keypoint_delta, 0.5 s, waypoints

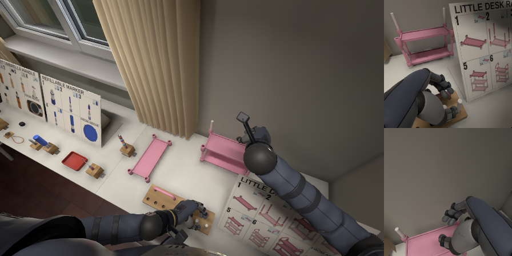R 187 519 347, -29 81 51, 87 0 50, 24, tips 15 27 124, 24 66 125, 6 66 125, -10 40 66, -21 39 59. L 32 732 107, 49 83 -26, -47 0 -88, 24, tips 15 -27 124, 24 -67 125, 6 -66 125, -10 -40 66, -21 -39 59. Base. Camera 846, 0 80 60, 100 0 0

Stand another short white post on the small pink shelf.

R500500500497500498504500502t500500500i500500500m500500500r500500500l500500499 L520532489498500495502500503t500501500i500500500m500500500r500500500l501500500 B500500500
